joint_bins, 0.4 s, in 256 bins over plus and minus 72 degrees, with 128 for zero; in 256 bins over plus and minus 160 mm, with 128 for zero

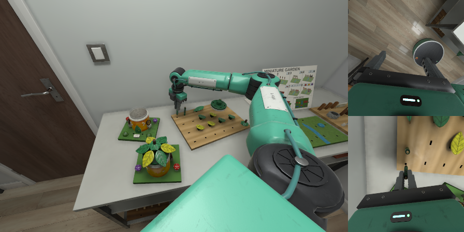R joints 84 64 -89 91 -93 85 -64, 601 -453 99, 0 0 -100, -100 -2 0, 11. L joints 31 114 -19 121 115 -91 21, 359 502 314, 0 0 -100, 0 -100 0, 110. Torso joints 601. Base. Head -38 42. Camera 120 -51 598, 58 -46 -67, -61 -79 0

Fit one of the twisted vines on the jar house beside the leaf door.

135 126 130 144 132 136 112 1 128 128 129 128 128 127 128 255 126 128 128 128 128 128
